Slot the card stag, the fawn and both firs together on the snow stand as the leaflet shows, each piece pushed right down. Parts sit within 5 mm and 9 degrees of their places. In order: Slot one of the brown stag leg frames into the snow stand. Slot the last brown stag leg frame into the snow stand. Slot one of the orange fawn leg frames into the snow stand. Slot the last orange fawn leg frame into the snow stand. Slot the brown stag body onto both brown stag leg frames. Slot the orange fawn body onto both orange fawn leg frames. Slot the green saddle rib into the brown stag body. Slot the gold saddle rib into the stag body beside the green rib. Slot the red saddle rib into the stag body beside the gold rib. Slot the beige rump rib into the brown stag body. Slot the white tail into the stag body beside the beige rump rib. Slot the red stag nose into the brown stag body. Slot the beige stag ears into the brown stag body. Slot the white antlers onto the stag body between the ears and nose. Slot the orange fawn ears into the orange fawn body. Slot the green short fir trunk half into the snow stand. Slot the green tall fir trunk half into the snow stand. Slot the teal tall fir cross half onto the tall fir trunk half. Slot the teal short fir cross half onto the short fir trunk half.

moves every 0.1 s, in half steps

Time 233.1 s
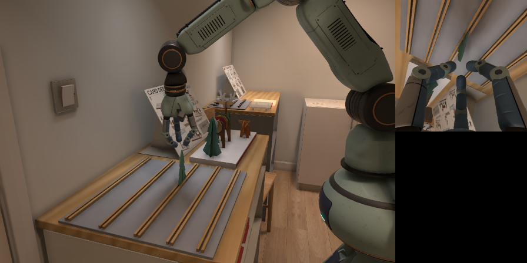C516 R487565453506598516405500532021t500482647i516509647m484509647e558460438

hold
R501502502
R503510501
R504522500
R504534498
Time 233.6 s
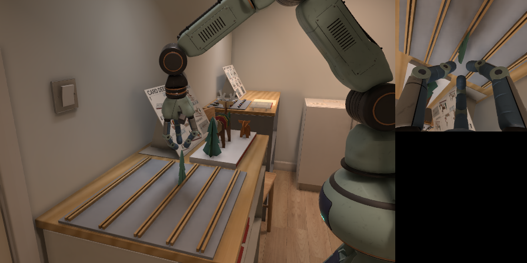C516 R488567453505598516405500531021t500482647i516509647m484509647e557460438

R502538499t500506500i495497500m504497500
R500536500
R500528500t500506500i495497500m504497500
R502516499t500506500i495497500m505497500
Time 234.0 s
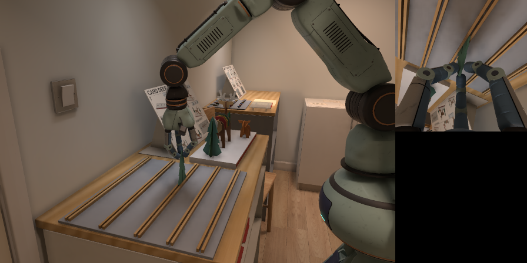C516 R488575453506598516405500532010t500488647i511506647m488507647e554463438

R500504500t500506500i495497500
Rt500500499i499500500m505498500
Rt500513492i484490489m515491490
Rt500524483i471482475m528483476
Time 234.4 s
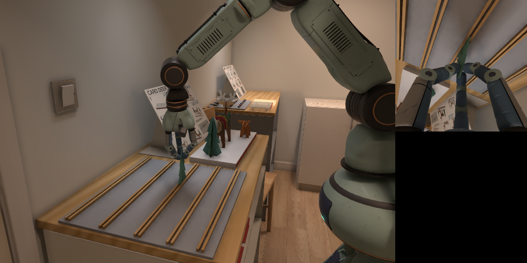C516 R488575453505598516405500531004t500490647i508506647m493506647e554463438

Rt500533476i465478464m533479465
R500498500i468479467m531480468
R500486500t500531477i469479468m531480467
R501470502t500530478i468479466
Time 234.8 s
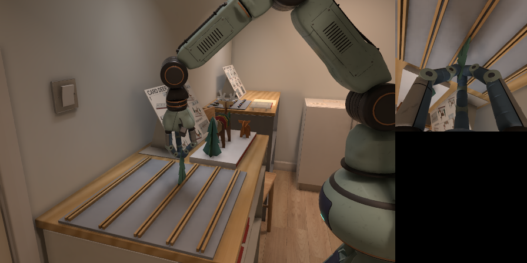C516 R488574453505598516405500531000t500492645i505505645m495505645e554463438

R506454513
R513444529
R519434548500496500500
R525428566500494500500
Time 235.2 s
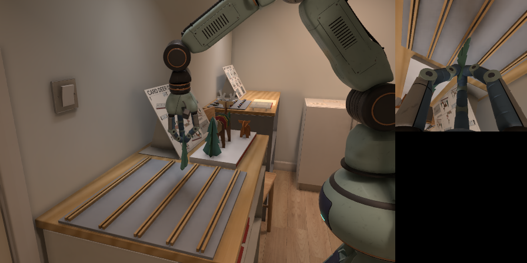C516 R491562459505599516405500530000t500492645i505505645m495505645e561457440

R529428575500486500500
R532430580500478500500
R532436582501472497500
R532436586502470499500
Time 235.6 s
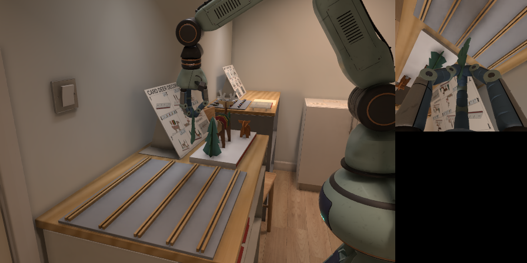C516 R497547476502599516401500515000t500492645i505505645m495505645e572451444

R534440586502470499500
R535444587502468499500
R536446589502466499500
R534448590502468499500
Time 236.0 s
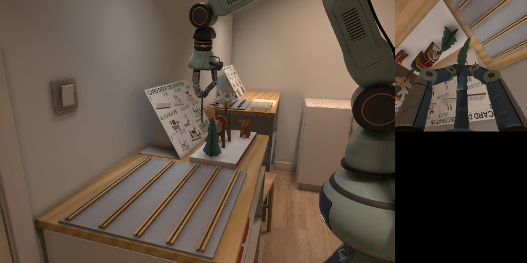C516 R505534495498599517400499491000t500492645i505505645m495505645e580448447

R535448594502468499500
R537452593502468499500
R538456595502468499500
R537460597502466499500
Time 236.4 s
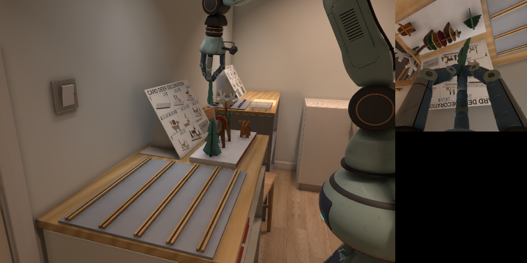C516 R513523516494599516406499467000t500492645i505505645m495505645e583448452

R536464596502468499500
R538464599502468499500
R538472599500468500500
R539476601500466500500
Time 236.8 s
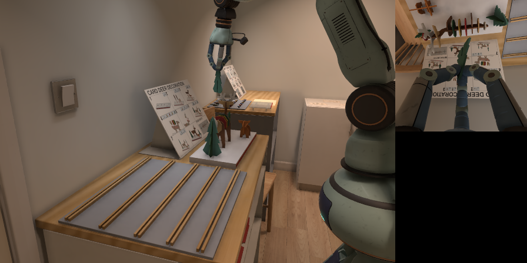C516 R522515540490599513419499442000t500492645i505505645m495505645e582453466

R541484602502468499500
R542492604502468499500
R540504603502468499500
R540518603502466499500
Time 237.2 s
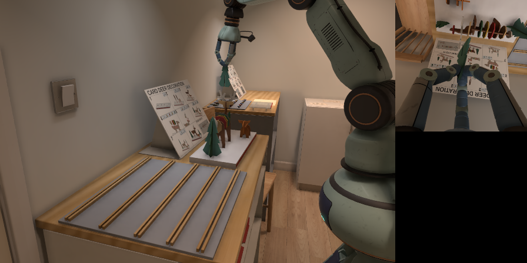C516 R530513560487599511433500425000t500492645i505505645m495505644e581460479

R535538594500468500500
R534556586501468502500
R527576569503470501500
R518588551503474501500
